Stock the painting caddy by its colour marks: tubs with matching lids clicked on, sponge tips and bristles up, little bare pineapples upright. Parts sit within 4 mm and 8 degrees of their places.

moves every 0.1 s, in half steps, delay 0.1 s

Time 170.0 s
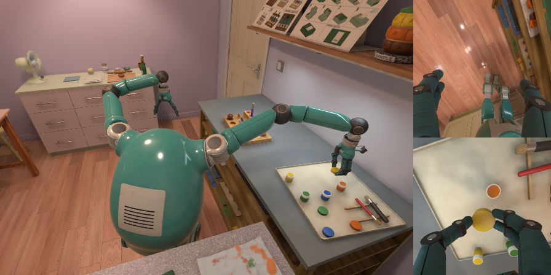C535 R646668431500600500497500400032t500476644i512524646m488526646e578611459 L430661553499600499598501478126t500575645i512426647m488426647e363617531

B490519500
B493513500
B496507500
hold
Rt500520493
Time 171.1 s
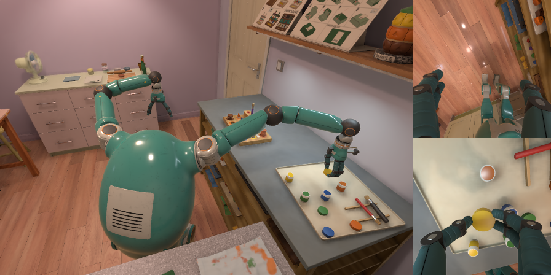C535 R638669429500600500497500400032t500476644i512524646m488526646e568610456 L422661550499600499598501478126t500575645i512426647m488426647e353617528

R465484510500508500500
R438486521498514499500i500485496m500482495
R416494526498520499500t500520493i500485495
R403504529498524499500
R402514530497526500500
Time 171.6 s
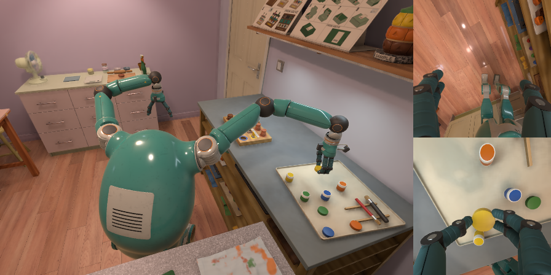C535 R625666433501600500487500401032t500476644i512524646m488526646e559605469 L422661550499600499598501478126t500575645i512426647m488426647e353617528

R406526529497526500500
R414536525497524500500
R440540515499516502500
R470536508499510502500
R489522501
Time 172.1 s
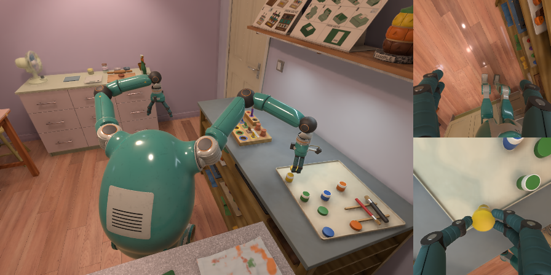C535 R602673440502600498466499406032t500476645i512524646m488525646e543605487 L422661551499600499598501478126t500575645i512426647m488426647e353617528

R497508500
hold
hold
R500512500
R498524499501500498500
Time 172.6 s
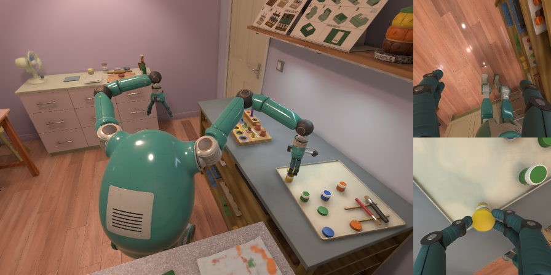C535 R601676440502600497464498407032t500476645i512524646m488525646e542606488 L422661550499600499598501478126t500575645i512426647m488426647e353617528

R498524499
R498518499
R500516500
R500516500
R500518500
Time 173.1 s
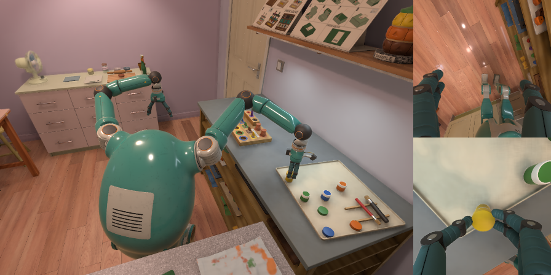C535 R600682440503600498464499407032t500476645i512524646m488525646e543608489 L422661550499600499598501478126t500575645i512426647m488426647e353617528

R500520500t500519493i500486496m500483495
R500526500
R500530500
R499528502t500520492i500485495
R499524502t500521492i500485495m500483495
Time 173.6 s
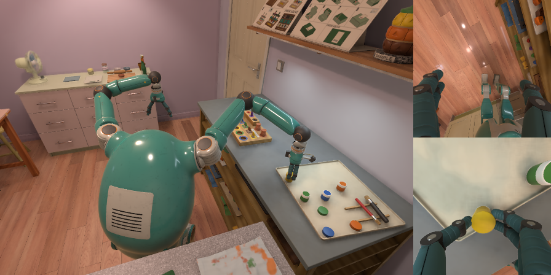C535 R601684440503600498464499407031t500476644i512523645m488525646e544609489 L421661550499600499598500478126t500575645i512426647m488426647e353617528

R500508500
R499496502
R500476500t500522492i500486496m500481495
R500456500
R500454500t500516495i500490498m500485496
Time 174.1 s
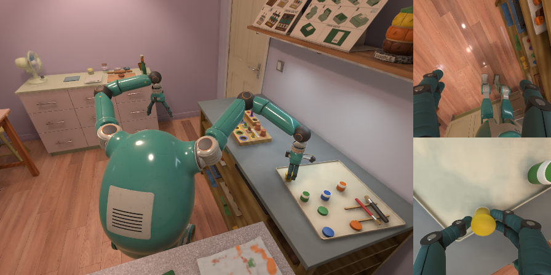C535 R601683440502600498464499407030t500476644i512521645m488526646e543608489 L422661550499600499598501478126t500575645i512426647m488426647e353618528

R500462500t500514496i500491498m500486496
R500480500t500516495i500489497m500484496
Rt500518494i500487496m500483495
Rt500519492i500486495m500482494
Rt500519493i500487496m500483495
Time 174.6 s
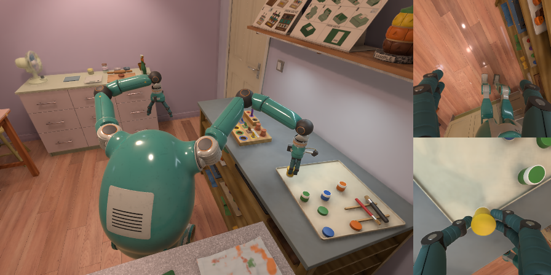C535 R600676440503600498464499407030t500476644i512522645m488526646e542605488 L422661550499600499598501478126t500575645i512426647m488426647e353617528

R499496502t500518493i500488496
R497484510t500517494m500484495
R490474525500498500500
R478468549500496500500
R467468571500494500500
R461474587500494500500
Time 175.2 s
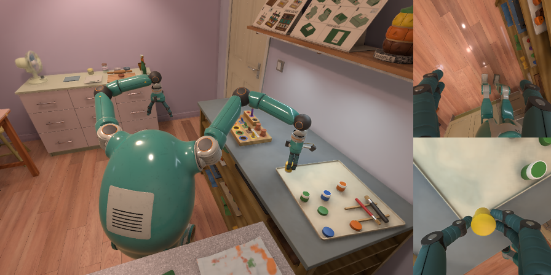C535 R598671446503600498465499406030t500476644i512522645m488526646e536604491 L422661550499600499598501478126t500575645i512426647m488426647e353617528

R459480593499494502500
R459486593499492502500
R458490595500492500500
R458492595500492500500t500514495i500491497m500486496
R459494593500492500500t500511497i500493498m500489497
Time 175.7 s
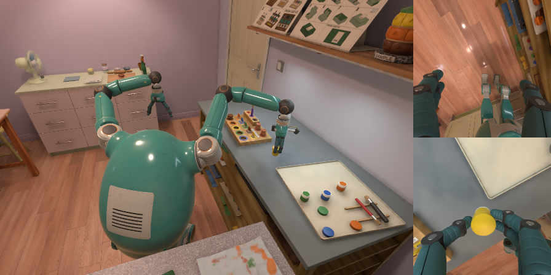C535 R588666469503600497471498404030t500476644i512522645m488526646e516606501 L422661550499600499598501478126t500575645i512426647m488426647e353617528

R459496593500492500500
R458496595500490500500
R458498595499490502500t500512496
R459500593500490503500
R459502593502492501500
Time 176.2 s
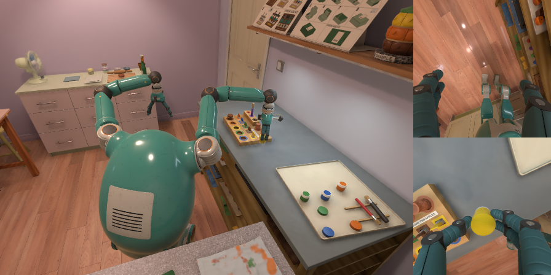C535 R575664497503600497480497402031t500476645i512522645m488526646e499610506 L422661550499600499598501478126t500575645i512426647m488426647e353617528

R458502595500492500500
R458504595500490500500
R459506593500490500500
R459508593500492500500
R459510593502492501500
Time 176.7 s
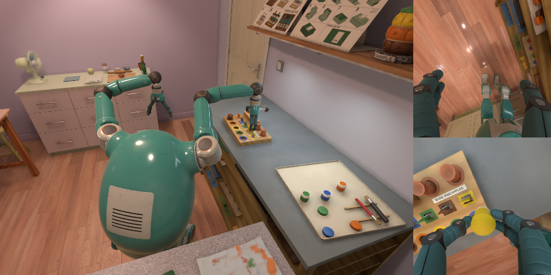C535 R565665521503600497488497401031t500476645i512522645m488526646e490616507 L422661550499600499598501478126t500575645i512426647m488426647e353617528

R459514593502492501500t500513496i500492498
R460518592500494500500t500515495i500491497m500487496
R461524587500494500500t500513496i500492498m500489497
R465528580503494500500t500514495i500491497m500487496
R475532558503496500500t500516494i500489497m500486496
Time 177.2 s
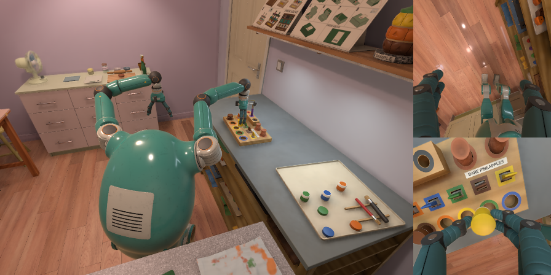C535 R553670549503600496496496400031t500476645i512522645m488526646e490621509 L422661550499600499598501478126t500575645i512426647m488426647e353617528

R486530533t500517494m500485496
R494518513t500514495i500491497m500487496
Rt500511496i500493498m500490497
R500498500500498500500
hold
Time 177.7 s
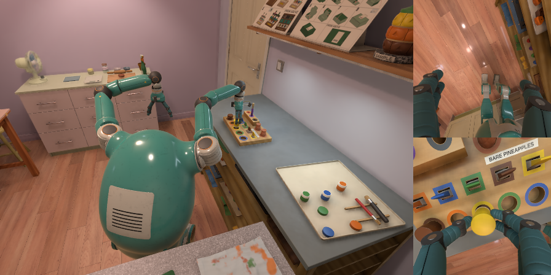C535 R549676558504600497497497400031t500476645i512522645m488526646e491625510 L422661550499600499598501478126t500575645i512426647m488426647e353617528

Rt500512496m500489497
R500502500
R501508498502500501500
R503516497
R503520497
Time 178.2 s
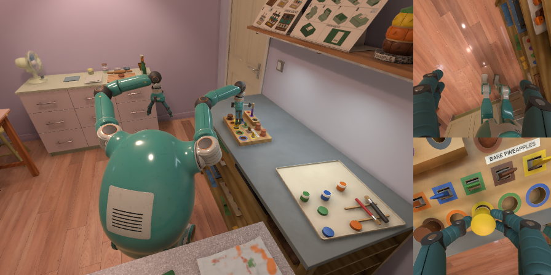C535 R549677558503600498498498400031t500476645i512522645m488526646e491626510 L422661550499600499598501478126t500575645i512426647m488426647e353617528

R500520500
R500520500
R500518500
R500512500
hold
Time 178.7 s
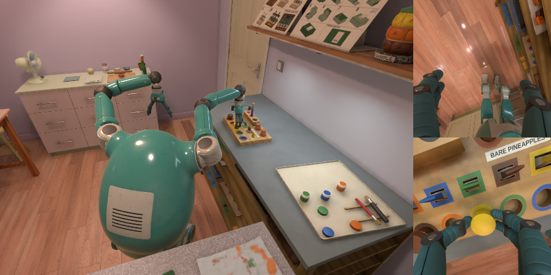C535 R549682558503600497498497400031t500476645i512522645m488526646e491628510 L422661550499600499598501478126t500575645i512426647m488426647e353617528

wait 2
Rt500506498i500496499m500494499
Rt500501500i500499500m500499500
Rt500499500i500501500m500502500
Rt500497500i500503500m500503500
Rt500496500i500504500m500504500
hold
Ri500504500m500501500
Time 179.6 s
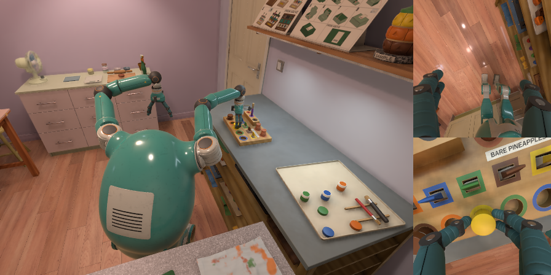C535 R549683558503600498498498400037t500472645i512525646m488529647e490629510 L422661550499600499598501478126t500575645i512426647m488426647e353617528

Rt500498500
R500490497501502498500i500503501e494486498
R501472496
R510458475500506500500t500498501i500503501m500501500
R526456441500514500500i500502500
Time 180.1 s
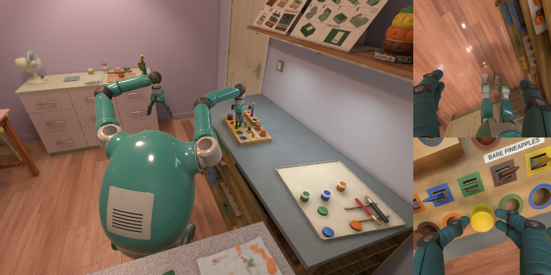C535 R550679557504600498497498400043t500469645i512530647m488530647e490626510 L422661551499600499598501478126t500575645i512426647m488426647e353618528

R538468414500520500500
R542474405502524501500
R544480404500526500500
R545484402500526500500
R545488402500526500500
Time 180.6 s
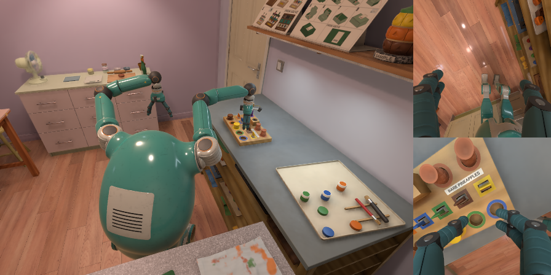C535 R560671532503600499476499403046t500468646i512531647m488531647e488620508 L422661550499600499598501478126t500575645i512426647m488426647e353618528

R546490401500528500500
R543492401500530500500
R545494402500532500500
R545494402500532500500
R546496401500532500500
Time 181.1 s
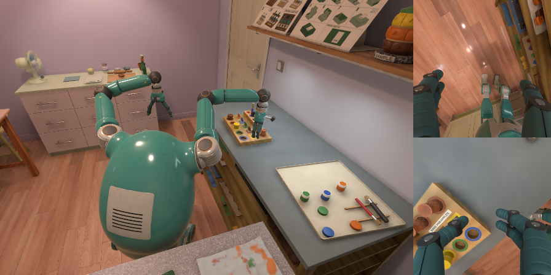C535 R572668505502600499450501414046t500468646i512531647m488531647e495616508 L422661550499600499598501478126t500575645i512426647m488426647e353618528

R546496401500534500500e556482492
R545498402500534500500
R546500401500536500500
R543502401499536502500
R545500402500534500500
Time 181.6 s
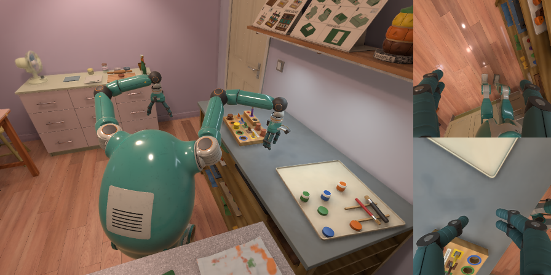C535 R585668477501600500424501435046t500468646i512531647m488531647e512612505 L422661550499600499598501478126t500575645i512426647m488426647e353617528

R545502402500534500500
R545504402500534500500
R546504401500534500500
R546506401500534500500
R545506402500532500500
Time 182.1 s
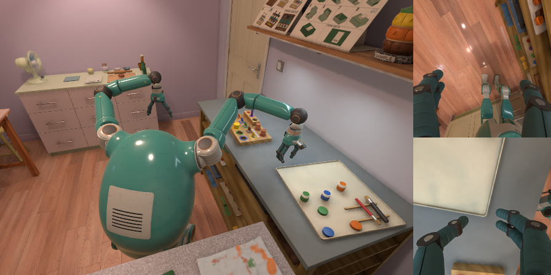C535 R597668450500600500407500463046t500468646i512531647m488531647e534611496 L422661550499600499598501478126t500575645i512426647m488426647e353617528

R545508402500532500500
R543510401498530499500
R543512401498530499500
R545516402500530500500
R545520402500528500500
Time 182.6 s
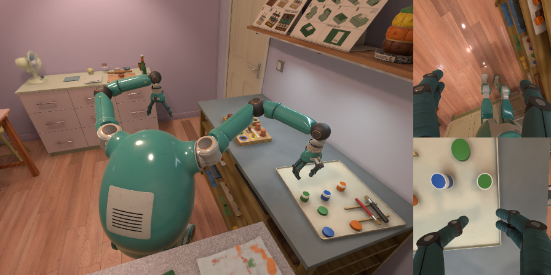C535 R609671422500600500400500492046t500468646i512531647m488531647e555612479 L422661550499600499598501478126t500575645i512426647m488426647e353617528

R545524402500526500500
R543530408501524498500
R539538413501522498500
R532542430498518499500
R520542457498512499500
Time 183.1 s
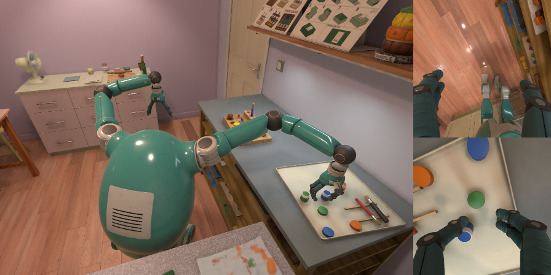C535 R620680397500600500401500515046t500468646i512531647m488531647e570617455 L422661550499600499598501478126t500575645i512426647m488426647e353617528

R510530482498506499500
R502514494
hold
hold
hold
R500514503
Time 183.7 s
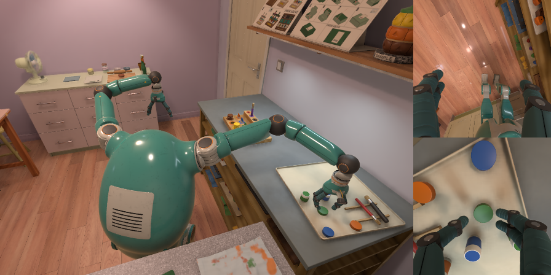C535 R622685393500600500402500519046t500468646i512531647m488531647e573619449 L422661550499600499598501478126t500575645i512426647m488426647e353617528

R500528503
R499532502
R498530499
R500518500
hold
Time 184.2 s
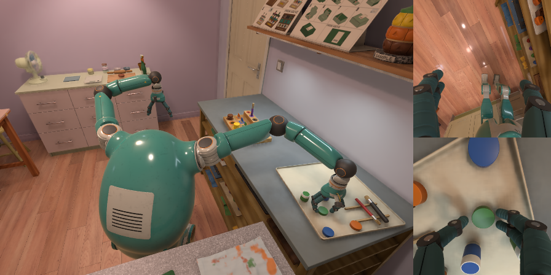C535 R622691393500600500402500519046t500468646i512531647m488531647e573620449 L422661550499600499598501478126t500575645i512426647m488426647e353617528

hold
Rt500505500i500496500m500496500
Rt500506500i500490500m500495500
Ri500495500
R500502500502502501500t500506500i500495500m500495500
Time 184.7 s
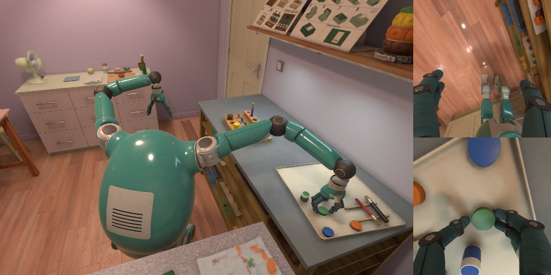C535 R622692393500600499402500519039t500471646i512526647m488528647e573620449 L422661550499600499598501478126t500575645i512426647m488426647e353617528

Rt500501500i500499500m500495500
Ri500499500m500495500
Rt500511497i500492498m500494498
Rt500521493i500485496m500488496
R500500500t500526490i500482494m500484494
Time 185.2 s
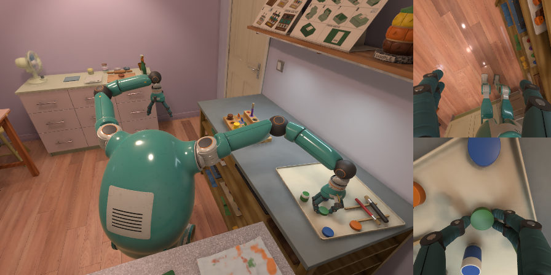C535 R622692393500600500402500520034t500473646i512524646m488524647e573620448 L422661550499600499598501478126t500575645i512426647m488426647e353617528

R500492500t500523491i500483494m500485495
R500480500t500521492
R500466500t500520493i500483495
R499462502i500484495
R499476502t500519493m500486496
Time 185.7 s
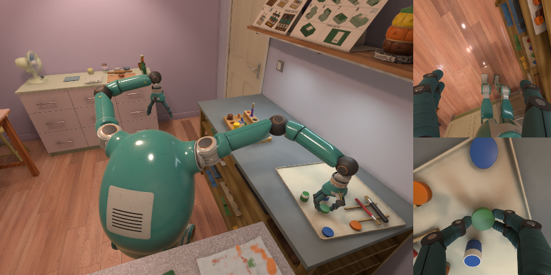C535 R622686393500600500402500520032t500475645i512524646m488524646e573619449 L422661550499600499598501478126t500575645i512426647m488426647e353617528

R500492500
hold
Rt500519494
R500498500
R497484503
R492468509
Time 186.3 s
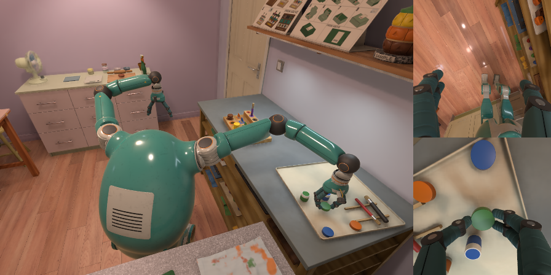C535 R622684393500600500402500520032t500475645i512524646m488524646e573619449 L422661550499600499598501478126t500575645i512426647m488426647e353617528

R475456526
R460452545499498502500
R449466559499498504500
R444486560499500504500t500518494i500485496m500487496
R457506545
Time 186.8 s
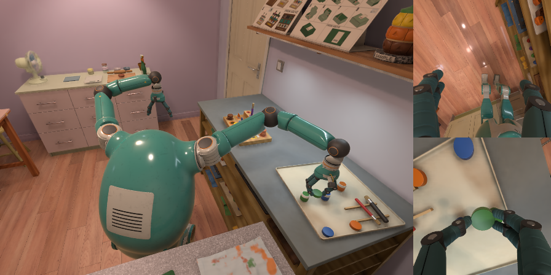C535 R613674404499600500402499519032t500475645i512524646m488524646e568616461 L422661551499600499598501478126t500575645i512426647m488426647e353617528

R475518526497500503500
R488514511
hold
R500500500502500501500
hold
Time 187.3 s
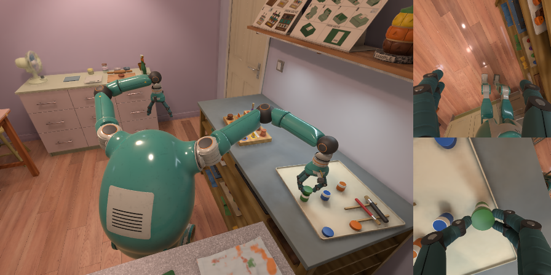C535 R607676409497600498402497519032t500475645i512524647m488524646e563616470 L422661550499600499598501478126t500575645i512426647m488426647e353617528

R501502498
R502514501
R500524503
R502524501
R500520500
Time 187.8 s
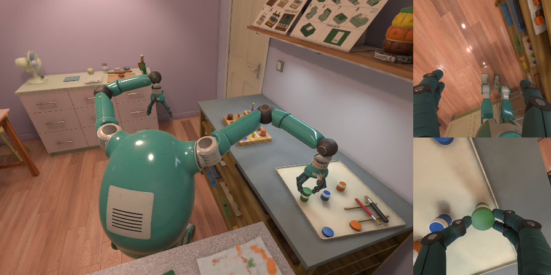C535 R608680410497600499402497519032t500475645i512524647m488524646e564617470 L422661550499600499598501478126t500575645i512426647m488426647e353617528

R500518500
R500516500
R500518500
R500520500
R500528500
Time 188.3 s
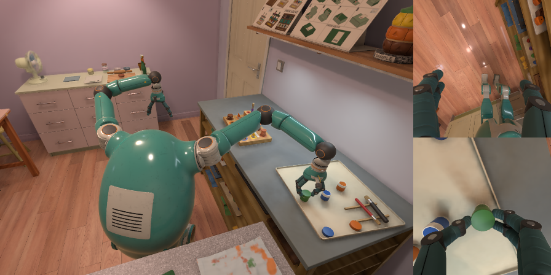C535 R608684410497600499402497519032t500475645i512524646m488524646e564618470 L422661551499600499598501478126t500575645i512426647m488426647e353617528

R500530500
Rt500518494
Rt500519493m500487497
R502512501t500520493i500485496
R502500501m500486497
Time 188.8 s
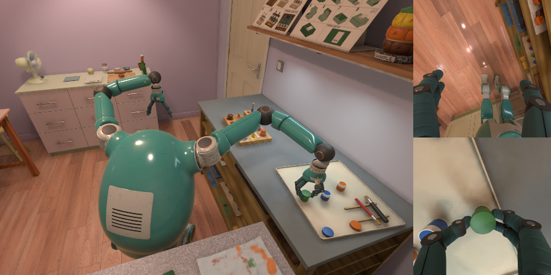C535 R608685409497600498402497519031t500475645i512523646m488523645e565618470 L422661551499600499598500478126t500575645i512426647m488426647e353617528

R500480500
R500460500
R500454500
R500462500
R500480500t500518494m500486496
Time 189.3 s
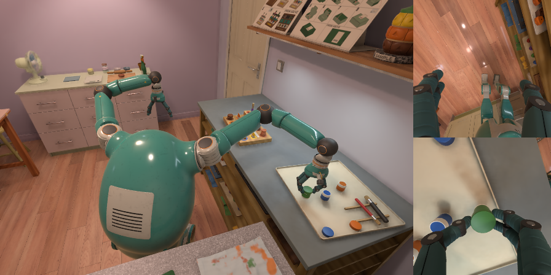C535 R608677409497600499402497519031t500476645i512524646m488524646e564617470 L422661550499600499598501478126t500575645i512426647m488426647e353617528

R500494500
hold
Rt500517494i500486496m500487496
R499496502
R495486512500498500500
R490474525500496500500
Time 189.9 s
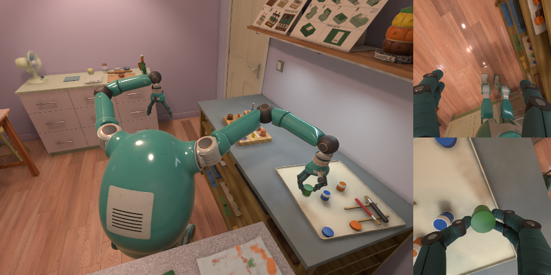C535 R608675410497600499402497519031t500475645i512524646m488524646e564616470 L422661550499600499598501478126t500575645i512426647m488426647e353617528

R478468552500494500500
R467468577500492500500
R460474592500488500500
R460480595499486502500
R459486596499486502500
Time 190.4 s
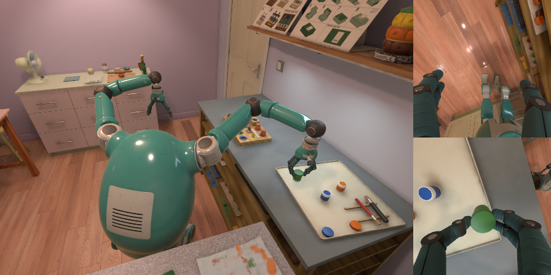C535 R600668428497600498401498511031t500475645i512524646m488524646e553614483 L422661551499600499598501478126t500575645i512426647m488426647e353617528

R459490596502486501500
R459492596502486501500
R458492598500486503500
R458494598500484503500
R459496596502484501500
